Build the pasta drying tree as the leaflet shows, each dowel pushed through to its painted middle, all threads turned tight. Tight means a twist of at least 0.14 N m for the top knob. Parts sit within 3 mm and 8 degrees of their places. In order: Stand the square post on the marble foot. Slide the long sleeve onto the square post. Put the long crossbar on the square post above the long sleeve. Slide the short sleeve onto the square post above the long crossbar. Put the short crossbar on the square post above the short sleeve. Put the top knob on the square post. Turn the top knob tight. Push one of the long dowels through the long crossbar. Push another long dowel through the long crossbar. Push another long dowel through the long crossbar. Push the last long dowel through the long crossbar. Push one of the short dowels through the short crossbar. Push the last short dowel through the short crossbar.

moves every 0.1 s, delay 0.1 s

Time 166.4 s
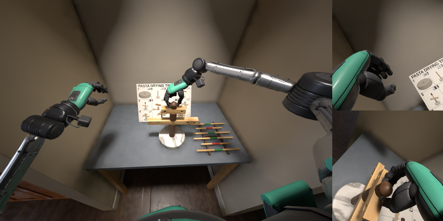C542 R512590365501600501400501505024t514527624i525568625m506565624r490543556l478541551e593537307 L435566351522562575497578437019t515470625i521436625m504436625r488435622l472433609e400592226 E485540

R500499499501518500500
R500498499501511500500
R500498500500504500500t508523492i497483495m500495498
hold
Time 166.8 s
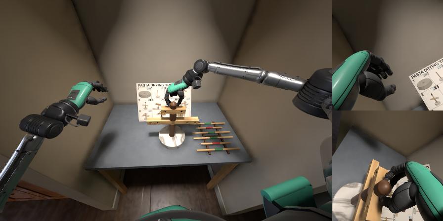C542 R512590365501600501402501521022t515528624i524569625m506561623r490543556l478541551e596535305 L435566351522562575497578437019t515470625i521436625m504436625r488435622l472433609e400592227 E485540

hold
Rt505524492i498480495m500497500
hold
hold
Rt502515496i497484496m500502501
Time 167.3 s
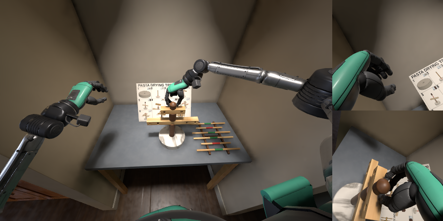C542 R512590365501600501402501521018t518530624i525571626m506557623r490543556l478541551e596535305 L435566351522562575497578437019t515470625i521436625m504436625r488435622l472433609e400592227 E485540

Rt501506498i498493498m500501500
R500499499t500499500i500500499
Rt500499500i501501500m500501500
Rt500499500i500502500m500502500
Rt501498500i500502500m500503500
Rt501496500i500504500m500505500r500500501
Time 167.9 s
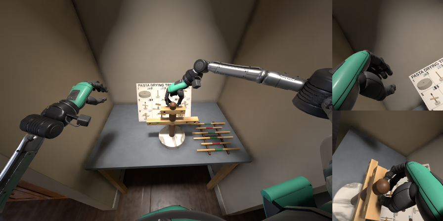C542 R512589365501600501402501521024t518528624i525573626m506560623r490543556l478541551e596534305 L435566351522562575497578437019t515470625i521436625m504436625r488435622l472433609e400592227 E485540

Rt499490500i500507499m500514501r500498503l500499504
Rt498491500i499505500m500514502r500498506l500499503
Rt497494500i499501500r500499504l501498506
Rt498497500i499498500m500505501l501499504
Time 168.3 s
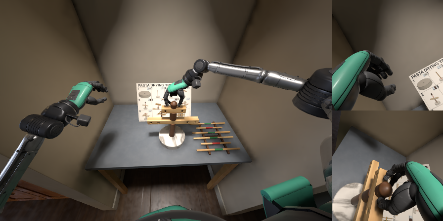C542 R512589365501600501402501521043t517518624i524579626m506574625r490540561l478540554e596534305 L435566351522562575497578437019t515470625i521436625m504436625r488435622l472433609e400592227 E485540

Rr500500502l501499504
Rl500500502
Rr500500502
Rr500500502l500500501
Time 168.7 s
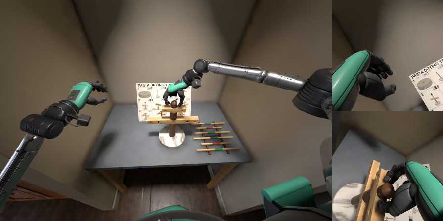C542 R512589365501600501402501521045t515517624i523577626m506577625r490541563l479539559e596534305 L435566351522562575497578437019t515470625i521436625m504436625r488435622l472433609e400592227 E485540

Rr500500502
Rr500500502
hold
hold
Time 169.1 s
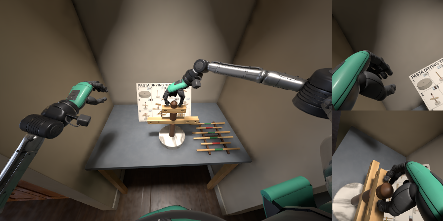C542 R512589365501600501402501521045t515517624i523577626m506577625r490540566l479539560e596535305 L435566351522562575497578437019t515470625i521436625m504436625r488435622l472433609e400592227 E485540

hold
hold
Re501511499
Re500521499
Re499526499
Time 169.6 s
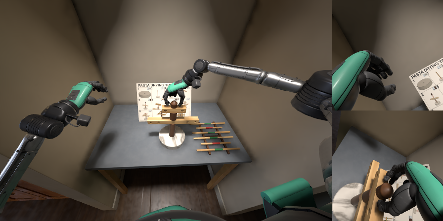C542 R512590365501600501402501521045t515517624i523577626m506577625r490540566l479539560e596539305 L435566351522562575497578437019t515470625i521436625m504436625r488435622l472433609e400592227 E485540

Re498524499
Re496526499
Re495524499
Re494525498
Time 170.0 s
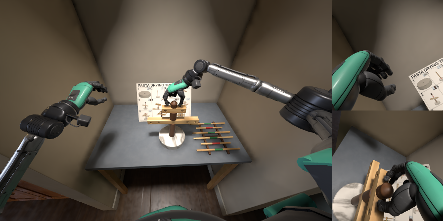C542 R512590365501600501402501521045t515517624i523577626m506577625r490540566l479539560e595549304 L435566351522562575497578437019t515470625i521436625m504436625r488435622l472433609e400592227 E485540

Re492526498
Re490529497
R499499500e489527497
Re486527497
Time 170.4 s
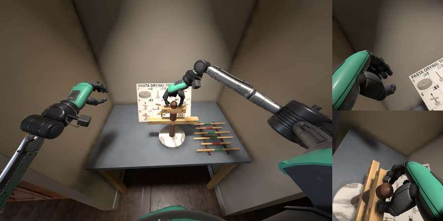C541 R512590365501600501402501521045t515517624i523577626m506577625r490541566l479539560e591560303 L435566351522562575497578437019t515470625i521436625m504436625r488435622l472433609e400592227 E485540

Re484527497
Re481528496
Re484522497
R500500500
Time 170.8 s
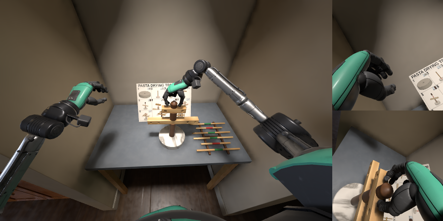C541 R512590365501600501402501521045t515517624i523577626m506577625r490541566l479539560e584570302 L435566351522562575497578437019t515470625i521436625m504436625r488435622l472433609e400592227 E485540

hold
hold
hold
R500493500
R501487500
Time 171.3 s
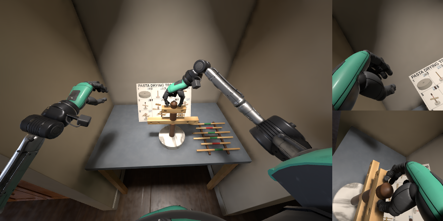C542 R512589365502600501402502521045t515517624i523577626m506577625r490541566l479539560e584570302 L435566351522562575497578437019t515470625i521436625m504436625r488435622l472433609e400592227 E485540

R502479498500502501500
R505475496500504503500t500503500i500497500m500498500
R510474491500507506500t500508500i500491500m500492500
R518480486500510507500t500512500i500488500m500488500
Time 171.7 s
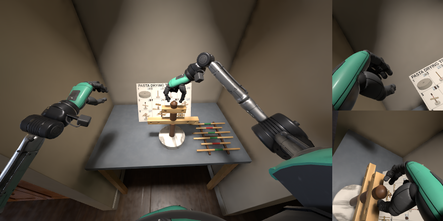C542 R514580364498600501404497526039t515520624i523574626m506574625r490541566l479539560e587568302 L435566351522562575497578437019t515470625i521436625m504436625r488435622l472433609e400592227 E485540

R527490480499514508500t500511500i500487500m500488500
R535501476498516509500t500509500i500494500m500495500
R540515475497517508500t500502500i500496500m500496500
R541525476497517506500t500502500e545498445
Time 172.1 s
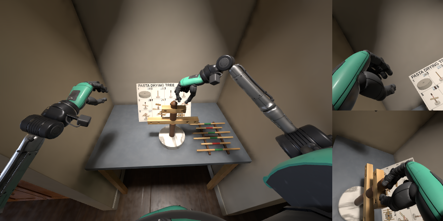C542 R526580355486599501412487546017t515531624i523562626m506563625r490541566l479539560e603569287 L435566351522562575497578437019t515470625i521436625m504436625r488435622l472433609e400592227 E485540

R540532479496517504500t500502499i500497499m500498499e537496446
R539538483496516503500t501510497i499493498m500495498r500500498l500500498e528498448
R539542488496516502500t499500500i500499500m501500500r500499500l501500500e517504452
R539544491496516500500t500505499i500498499m500497499r500500499l500500499e507512456
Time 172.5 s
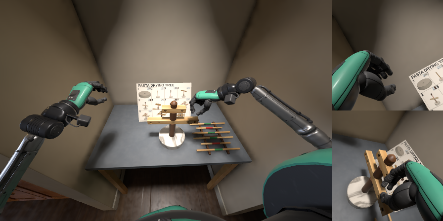C542 R541593348481598501426485565007t516536623i523557625m506559624r490540565l479539559e615569266 L435566351522562575497578437019t515470625i521436625m504436625r488435622l472433609e400592227 E485540

R538545492496516499500t501510497i499496498m500495498r500500497l500500498e501515460
R537546493496516498500t500498501i501503501m500501501r500500501l500500501
R537546495497516497500
R537545496497516497500r500500502
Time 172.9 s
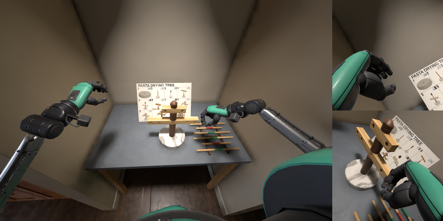C542 R556611345483598501442489581008t516536623i524560625m506559625r490540565l479539559e615575251 L435566351522562575497578437019t515470625i521436625m504436625r488435622l472433609e400592227 E485540

R537544495497517496500i500501500
R537543495497518495500
R535541494498518494500
R533540494498519494500
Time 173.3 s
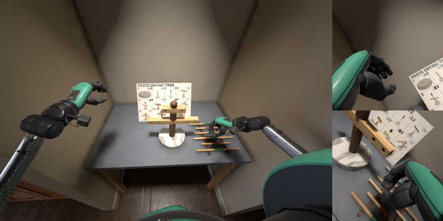C542 R571629343488599501462495593012t515533624i524560625m506560625r490540566l479539560e612579241 L435566351522562575497578437019t515470625i521436625m504436625r488435622l472433609e400592227 E485540

R529538494498519493500
R525536495498518493500
R518533496499516493500
R513530497500513494500
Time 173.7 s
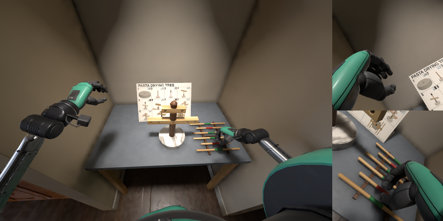C542 R582643341497600500486500599012t515533624i524560625m506560625r490540566l479539560e606585235 L435566351522562575497578437019t515470625i521436625m504436625r488435622l472433609e400592227 E485540

R507524498500509496500
R504518498500505497500
R501509499
R501504500500501499500
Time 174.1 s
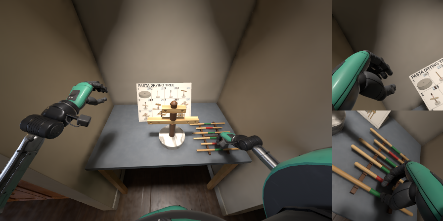C542 R584651340501600500495500600012t515533624i524560625m506560625r490540566l479539560e602589234 L435566351522562575497578437019t515470625i521436625m504436625r488435622l472433609e400592227 E485540

R500500500
hold
hold
R499503500
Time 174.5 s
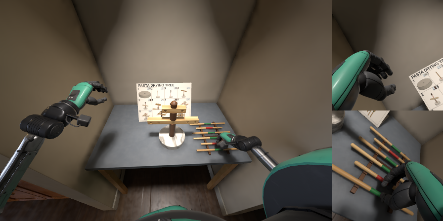C542 R584651340502600500496500600012t515533624i524560625m506560625r490540566l479539560e601589234 L435566351522562575497578437019t515470625i521436625m504436625r488435622l472433609e400592227 E485540

R499507500
R499511501
R499514501500500501500
R499517500
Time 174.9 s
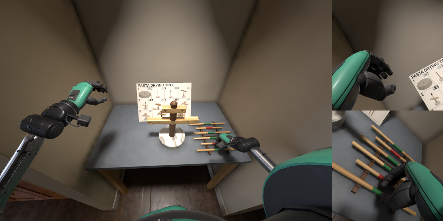C542 R584655341501600500496500600012t515533624i524560625m506560625r490540566l479539560e600590235 L435566351522562575497578437019t515470625i521436625m504436625r488435622l472433609e400592227 E485540

R499518500
R499516500
R500512500
hold
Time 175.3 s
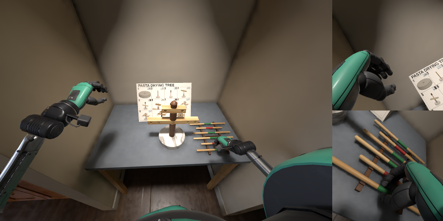C542 R584662341501600500496500600012t515533624i524560625m506560625r490540566l479539560e599592236 L435566351522562575497578437019t515470625i521436625m504436625r488435622l472433609e400592227 E485540

hold
hold
Rt500504500i500495500m500495500
hold
Rt500502500i500495500m500495500
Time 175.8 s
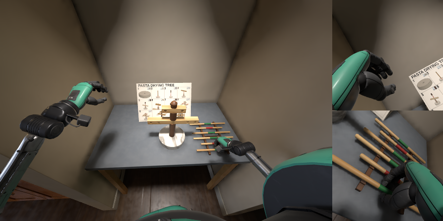C542 R584662341501600500496500600009t515534624i524559626m506559626r490540566l479539560e598592236 L435566351522562575497578437019t515470625i521436625m504436625r488435622l472433609e400592227 E485540

Rt500504499i499499499m500499499
Rt501509497i499498499m500498498r500500498l500500498
Rt501513496i499497498m499497497r500500497l501500497
R500500500t501511496i499496498r500500497
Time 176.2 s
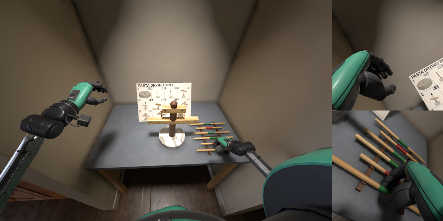C542 R584662341501600500496500600007t515535624i523558625m507558625r490540565l479539559e598592236 L435566351522562575497578437019t515470625i521436625m504436625r488435622l472433609e400592227 E485540

Rt501510497i499494498m500494498r500500497l501501497
Rm500494498r500500497
Rr500500497l500500498
Rr500500497l500500498
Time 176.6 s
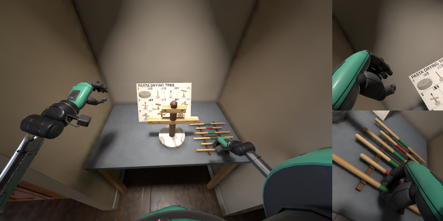C542 R584662341501600500496500600006t515536624i523557625m506557625r490540561l479540555e598592236 L435566351522562575497578437019t515470625i521436625m504436625r488435622l472433609e400592227 E485540

R500499500
R500494500499499500500m500495498r500501498l500501498
R500488500499498500500
R499482500499496500500
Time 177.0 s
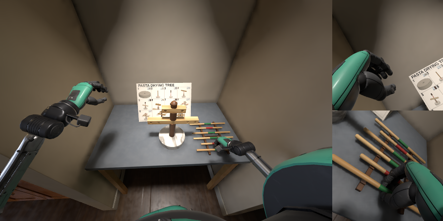C542 R584661341501600499495501600006t515536624i523557625m507557625r490540558l479540553e600591236 L435566351522562575497578437019t515470625i521436625m504436625r488435622l472433609e400592227 E485540

R498479500499493500500r499501498l500501498
R496476502498488501500
R494476502497484502500
R491476503497481502500i499495499r500502499
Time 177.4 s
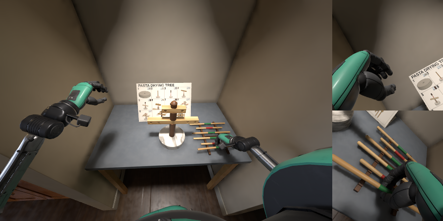C541 R583652341500600498483502598006t515536624i523557625m507557625r490541556l478541551e607585239 L435566351522562575497578437019t515470625i521436625m504436625r488435622l472433609e400592227 E485540

R487477502497480502500
R484477503497480502500
R482478503497480502500
R481479502498480502500
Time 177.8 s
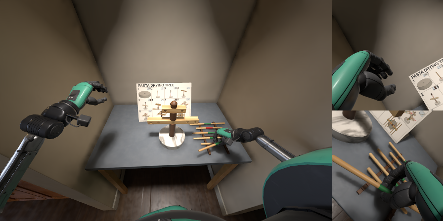C542 R577643342499600493457506590007t515536624i523557626m507557625r490543556l478541551e614576246 L435566351522562575497578437019t515470625i521436625m504436625r488435622l472433609e400592227 E485540

R479481501498480502500
R477483499498480503500
R477485498498480503500
R476487495498480503500
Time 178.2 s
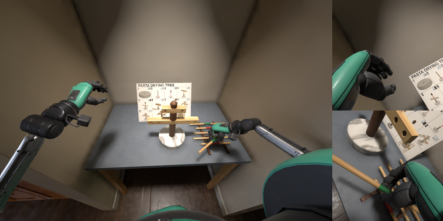C542 R568636342499600490433507574007t515536624i523557626m507557625r490543556l478541551e616573254 L435566351522562575497578437019t515470625i521436625m504436625r488435622l472433609e400592227 E485540

R476489492499480503500
R475490488500480503500
R474491483500480503500
R473492477500480502500
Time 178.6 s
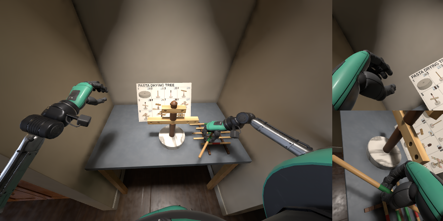C542 R559632338499599489415505552007t515536624i523557626m507557625r490543556l478541551e615572258 L435566351522562575497578437019t515470625i521436625m504436625r488435622l472433609e400592227 E485540

R473491472501481502500
R472489467502481502500
R471487464502481502500
R470484465503481502500
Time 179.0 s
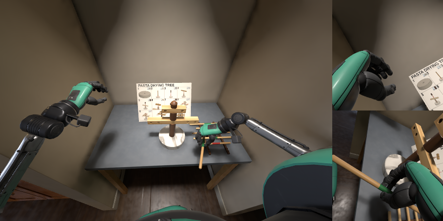C542 R548628326499600490404502528007t515536624i523557626m507557625r490543556l478541551e616571257 L435566351522562575497578437019t515470625i521436625m504436625r488435622l472433609e400592227 E485540

R471482471505482501500
R476483483505484500500
R481487496504487500500
R488491506503492500500
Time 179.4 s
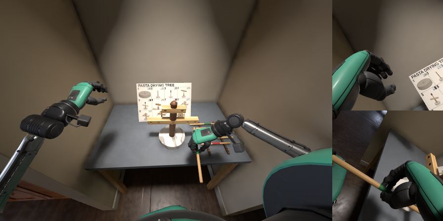C541 R537621317501600497400501504007t515536624i523557626m507557625r490543556l478541551e616571260 L435566351522562575497578437019t515470625i521436625m504436625r488435622l472433609e400592227 E485540

R494495510502496500500
R498498507501498501500
R499499503
hold
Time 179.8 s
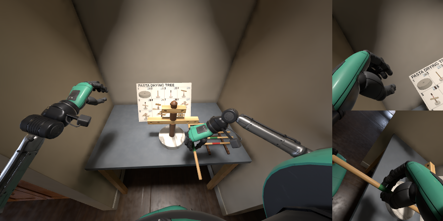C542 R534620320500600499400500498007t515536624i523557626m507557625r490543556l478541551e614572262 L435566351522562575497578437019t515470625i521436625m504436625r488435622l472433609e400592226 E485540

hold
hold
R501501502
R501502505
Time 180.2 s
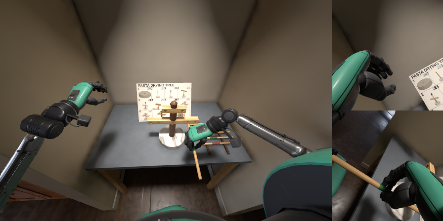C542 R534620320500600499400500498006t515536624i523557626m507557625r490543556l478541551e614572263 L435566351522562575497578437019t515470625i521436625m504436625r488435622l472433609e400592227 E485540

R501503507500499500500
R501503509500498499500
R501502511
R501501512
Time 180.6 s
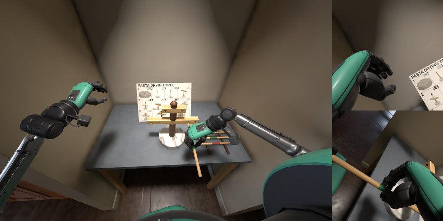C542 R535621324501600499400501496006t515536624i523557626m507557625r490543556l478541551e612574265 L435566351522562575497578437019t515470625i521436625m504436625r488435622l472433609e400592227 E485540

R500500511
R500499509
R500499505
R500500502
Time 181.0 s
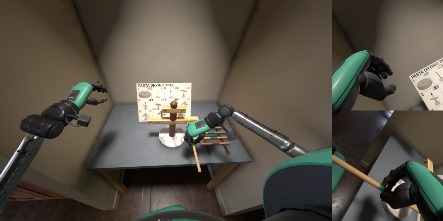C542 R535621327501600499400501496006t515536624i523557626m507557625r490543556l478541551e611575267 L435566351522562575497578437019t515470625i521436625m504436625r488435622l472433609e400592227 E485540

hold
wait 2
R500499503
R499499508
R499499514
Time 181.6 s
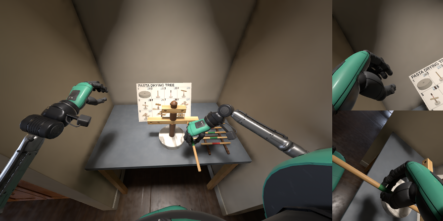C542 R535621328501600499400501496006t515536624i523557626m507557625r490543556l478541551e610576269 L435566351522562575497578437019t515470625i521436625m504436625r488435622l472433609e400592227 E485540

R499499519
R499499523
R498499525501500500500
R499499522
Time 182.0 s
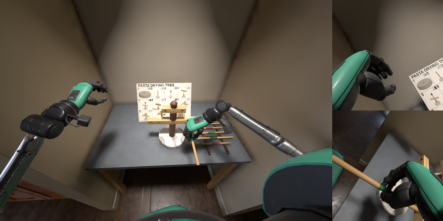C542 R534621336501600499400501496006t515536624i523557626m507557625r490543556l478541551e605578274 L435566351522562575497578437019t515470625i521436625m504436625r488435622l472433609e400592227 E485540

R499499517t500508498i500496498m499497499
R500500509500500500500t500503499i500499499m500499499
Rt500499500i500501500m500501500
Rt500499500i499501501
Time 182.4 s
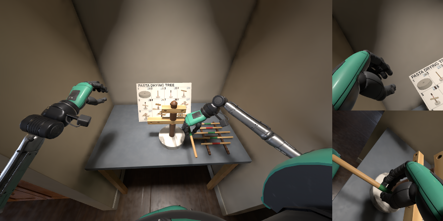C542 R534621342501600499400501496008t515535624i524558625m507558625r490543556l478541551e603579277 L435566351522562575497578437019t515470625i521436625m504436625r488435622l472433609e400592227 E485540

Rt500498500i500502500m500502500
Rt500498500i500502500m500503500
Rt500496500i500506500m500505500r500499501l500499501
Ri500504500r500499502
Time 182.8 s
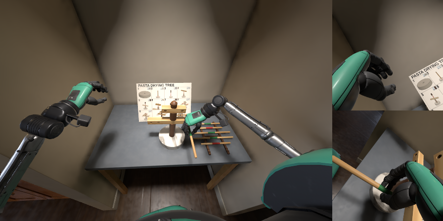C542 R534621342501600499400501496013t515532624i524560626m507561625r490543556l478541551e603579277 L435566351522562575497578437019t515470625i521436625m504436625r488435622l472433609e400592227 E485540

Rt500498500r500499505l500499504
Rr500499504l501499504
R500500499r500499506l501499506
R500500494502500500500r500499505
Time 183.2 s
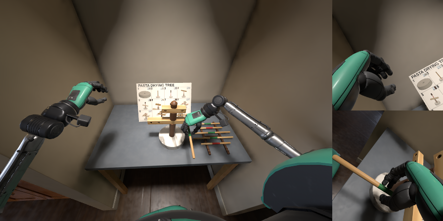C542 R534621342501600499400501496019t515530624i523564626m507564625r490541560l478540555e603579277 L435566351522562575497578437019t515470625i521436625m504436625r488435622l472433609e400592227 E485540

R501501487503500500500r500499505l500500504
R502502476503500500500r500500502l500500502
R502502468503500501500r500500501
R502502463
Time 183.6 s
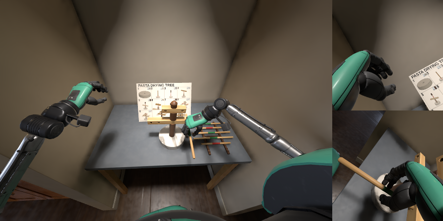C542 R535621336501600503400501496019t515530624i523564626m507564625r490540566l478539559e608577270 L435566351522562575497578437019t515470625i521436625m504436625r488435622l472433609e400592227 E485540

R502501462
R501501468
R501501477
R501501488
